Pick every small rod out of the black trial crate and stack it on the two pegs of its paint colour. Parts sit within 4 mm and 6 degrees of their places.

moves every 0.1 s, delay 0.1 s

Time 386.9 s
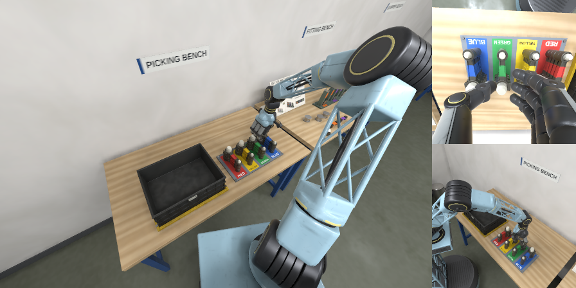C547 R571669432495600502414497449029t500473675i530525678m500525678r470525678e593534339

R499463500499500497500t500494500i500506500m500506499r500506500
R500478500499500495500t500491500i500509500m500509500r500509500
R499491501499500496500t500489500i500511500m500511500r500511500
R500497500t500488500i500511500m500511500r500511500
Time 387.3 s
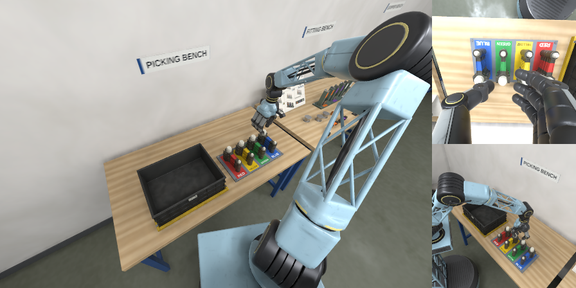C547 R571655432499600501414500449042t500466676i530532678m500532678r470532678e589528333

Rt500490500i500509500m500510500r500510500
Rr500506500
hold
hold
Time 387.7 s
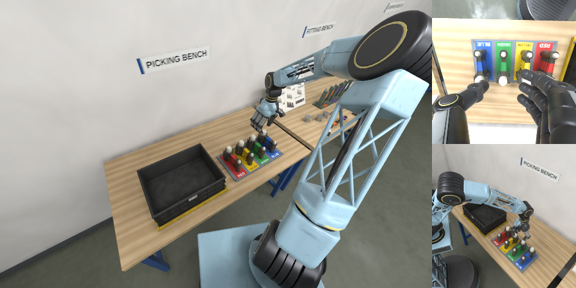C547 R571655432500600501414500449063t500456676i530542678m500542678r470542678e588527333

hold
hold
hold
hold
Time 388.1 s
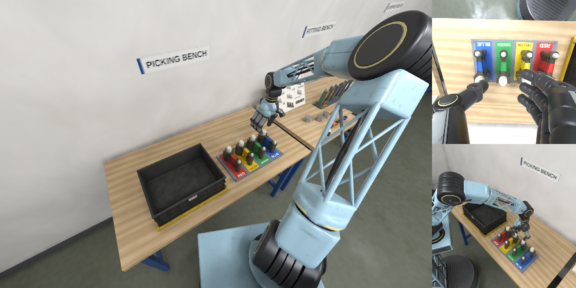C547 R571655432500600501414500449065t500455676i530542678m500543678r470543678e588527333

hold
hold
hold
hold
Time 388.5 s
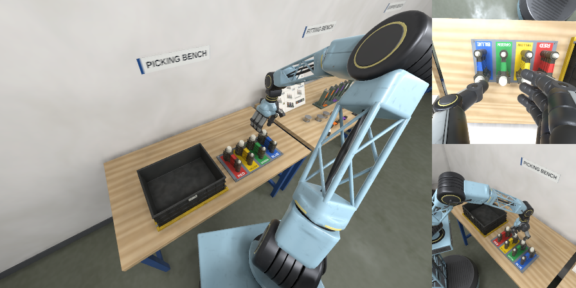C547 R571655432500600501414500449065t500455676i530542678m500543678r470543678e588527333

done
